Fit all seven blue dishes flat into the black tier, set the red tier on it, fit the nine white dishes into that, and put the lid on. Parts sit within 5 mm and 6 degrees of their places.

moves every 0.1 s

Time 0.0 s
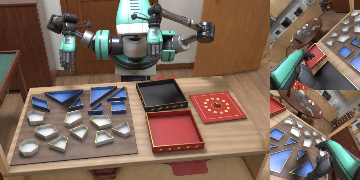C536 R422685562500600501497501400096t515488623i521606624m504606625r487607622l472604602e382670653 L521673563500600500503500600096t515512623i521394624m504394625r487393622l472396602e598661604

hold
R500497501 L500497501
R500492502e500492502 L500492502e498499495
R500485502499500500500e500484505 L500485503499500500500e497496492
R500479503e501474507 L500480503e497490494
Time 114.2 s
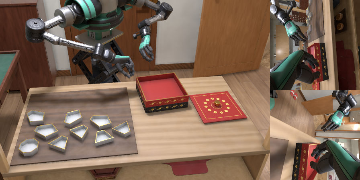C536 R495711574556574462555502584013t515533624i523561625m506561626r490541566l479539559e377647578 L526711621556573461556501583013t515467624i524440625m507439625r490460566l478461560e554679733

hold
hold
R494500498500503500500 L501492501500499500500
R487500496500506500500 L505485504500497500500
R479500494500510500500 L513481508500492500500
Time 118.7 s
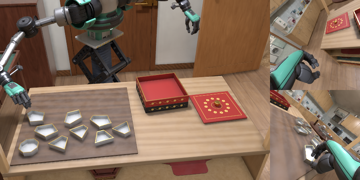C536 R364726527527594479573465441013t515533624i523561625m506561626r490541566l479539559e349663625 L590688665502600503427500569013t515467624i524440625m507439625r490460566l478461560e550658762

L511497508498493501500
L505498504
hold
hold
hold
R503503498500499500500
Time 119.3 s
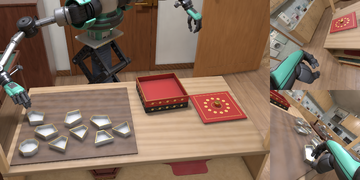C536 R364726527527594479573465441013t515533624i523561625m506561626r490541566l479539559e349663625 L594686668500600500422500562013t515467624i524440625m507439625r490460566l478461560e550658763

R506507495500498500500 L500500500
R507514494500498501500
R506520495
R503518497
R501512499499500500500
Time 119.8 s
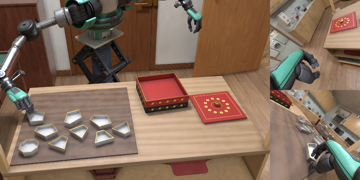C536 R367733524527594479575466443013t515533624i523561625m506561626r490541566l479539559e351667621 L594687668500600500422500562013t515467624i524440625m507439625r490460566l478461560e550658763

hold
R500501501
hold
hold
Rt500502500i500497500m500496499
Rt500504500i500495500m500494499 L500500500
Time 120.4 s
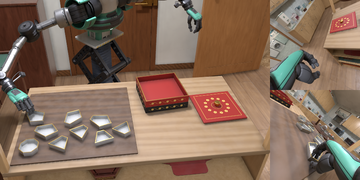C536 R367734524527594478575465443012t515533624i523560625m506560626r490541566l479539559e351668621 L594686668500600500422500562013t515467624i524440625m507439625r490460566l478461560e550658763

Rt500504500i500495500
Rt500504500i500494500m500496500
Rt500504500i500494500m500496500
Rt500504500m500496500
Rt501504499i499497499m500499499
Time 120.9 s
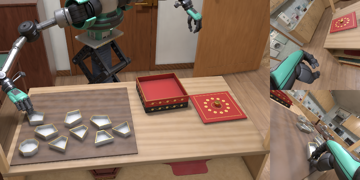C536 R367734524527594478575465443001t515537625i524553626m506554626r490541566l479539559e351668621 L594687668500600500422500562013t515467624i524440625m507439625r490460566l478461560e550658763

Rt501512495i498494497m500496497r500500497l500500498
Rt502519492i498491495m499493495
Rm499492495r500500497l500500497
Rt502518493i498490496m499491496r500500497
Rr500500497l501501498
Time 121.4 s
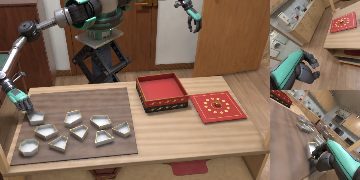C536 R367734525527594478575466443000t515540624i524553625m506553625r490540562l479540556e351668621 L594687668500600500422500562013t515467624i524440625m507439625r490460566l478461560e550658763

Rr500500497l501501498e501504501
Rr500500497l500501498e502509502
Re504515504
Rr500501497l500500498e506520504
Re507520504
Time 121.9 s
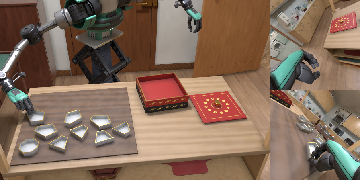C536 R367734524527594478575465443000t515539624i524552625m506553625r491541558l479541553e353673623 L594687668500600500422500562013t515467624i524440625m507439625r490460566l478461560e550658763

R500493500l500501498
R500484500r499501499
R500472501
R500461501
R507455499500501500500
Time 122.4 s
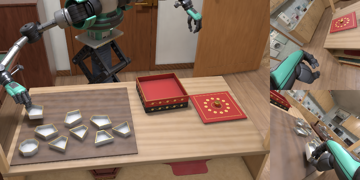C536 R367722524527594478574466443000t515539624i524552625m506553625r490542556l478542551e352672626 L594687668500600500422500562013t515467624i524440625m507439625r490460566l478461560e550657763

R518456497500503500500
R534470493500507499500
R547486491500511499500
R555496489500512499500
R556499488500513500500
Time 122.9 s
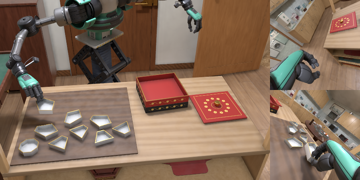C536 R385712521523594475566466433000t515539624i524552625m506553625r490542556l478542551e349663629 L594687668500600500422500562013t515467624i524440625m507439625r490460566l478461560e550657763

R554499488499513500500
R551499490499512500500
R542498492499510500500t503518493m499490494r500501499e504449470
R532500495500506499500e507460473
R524500498500503498500e503497489
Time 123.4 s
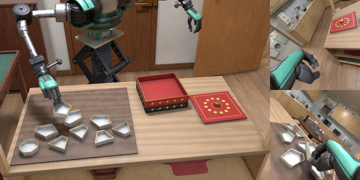C536 R409712516518594471553466422000t515539624i524552625m505553625r490543556l478542551e350642617 L594687668500600500422500563013t515467624i524440625m507439625r490460566l478461560e550658763

R519500498500503498500e499527501
R515499497499505499500e499532503
R516499496499505500500e502524497
R520500496500505500500e504526494
R535501496500508500500e510540488 Le500500500
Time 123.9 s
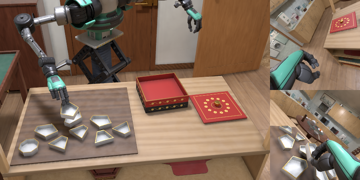C536 R419712514517594469546465418000t515539624i524552625m505553625r490543556l478542551e350655616 L594687668500600500422500562013t515467624i524440625m507439625r490460566l478461560e550658763

R549500495500511500500e517544478
R557498495500513500500e523534466
R558498497500514500500e525511456
R558498500499514500500e528485446
R557498503499514500500e534462439
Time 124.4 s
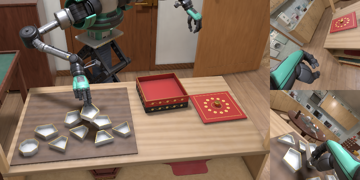C536 R445712513510594466527465411000t515539624i524552625m505553625r490543556l478542551e361665597 L594687668500600500422500562013t515467624i524440625m507439625r490460566l478461560e550657763

R556499507500514500500e547454437
R555499511500515500500
R556498515500515500500e567466452
R555499518500515500500e570480461 Le500502500
R555500521500514500500e573490471
